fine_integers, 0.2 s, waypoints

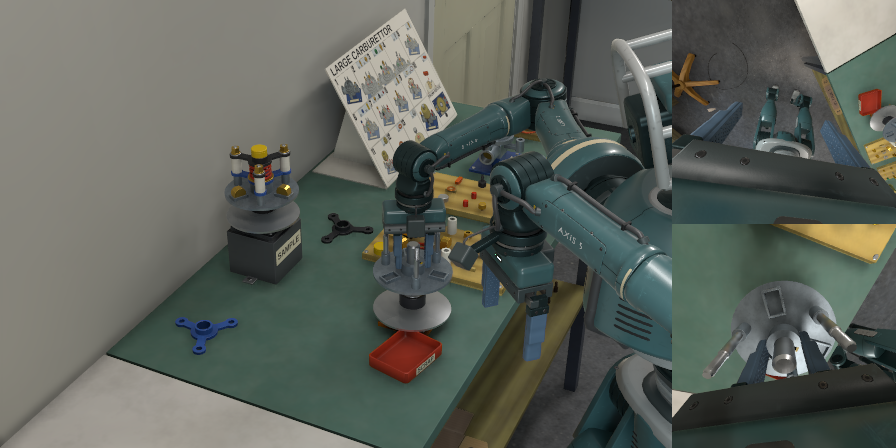R 257 -450 135, 0 1 -100, -96 27 0, 43. L 340 93 392, 0 0 -100, 0 -100 0, 110. Base. Camera 867 1052 1198, -25 -82 -52, -95 31 -2
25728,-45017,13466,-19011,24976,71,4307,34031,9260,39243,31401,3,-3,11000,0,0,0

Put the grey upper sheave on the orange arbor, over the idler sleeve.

25718,-45016,12006,-19013,24974,72,3310,33986,9315,39263,31396,0,2,11000,6,9,1
